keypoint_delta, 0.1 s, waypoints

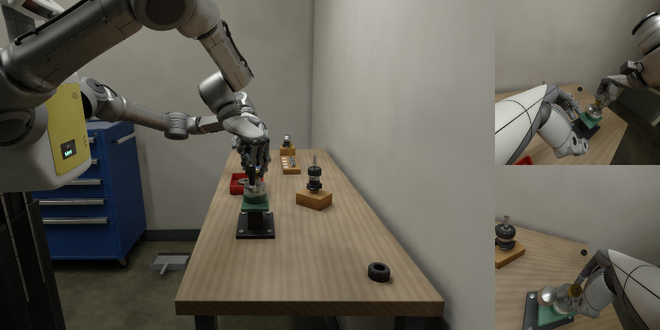R 11 252 816, 0 100 1, 78 0 -62, 13, tips 15 31 134, 16 71 135, 7 48 68, -11 46 61. L -18 223 998, -40 58 -71, -87 0 49, 47, tips 13 -19 134, 26 -82 135, 6 -83 135, -11 -43 71. Camera 413, -1 28 96, 100 3 0

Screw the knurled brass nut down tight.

R500500501515500497481500502t501516496i502486495m500500500r500501500 L499499499506502498498501502t500499500i499500500m500500500r500500499
